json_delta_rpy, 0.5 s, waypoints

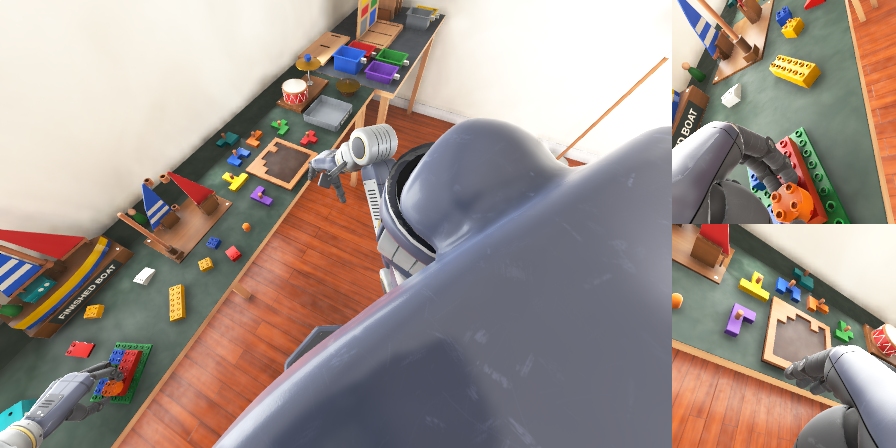R 379 -338 203, 0 0 -100, 100 0 0, 96, tips 15 -12 123, 21 106 124, 4 106 125, -13 107 122, -28 104 102. L 428 347 46, 2 -2 -100, -65 76 -3, 28, tips 15 -26 124, 24 -69 125, 5 -69 125, -10 -43 56, -22 -41 51. Base. Camera 77 -48 725, 34 -37 -87, -73 -68 0

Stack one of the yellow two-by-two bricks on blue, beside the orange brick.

{"right": {"position": {"x": 0.0, "y": 0.0, "z": -0.2}}, "left": {"position": {"x": -0.1, "y": 0.3, "z": -0.7}, "grip": 0.44, "thumb": {"thumb_x": 0.0, "thumb_y": 8.6, "thumb_z": 0.0}, "index": {"index_x": 0.0, "index_y": -6.6, "index_z": 0.1}, "middle": {"middle_x": 1.0, "middle_y": -6.6, "middle_z": 0.1}, "ring": {"ring_x": 0.1, "ring_y": 2.4, "ring_z": 6.9}, "little": {"little_x": 0.4, "little_y": 1.7, "little_z": 6.3}}, "base": {"forward": -0.1, "left": 0.2, "turn_left": 0.0}}
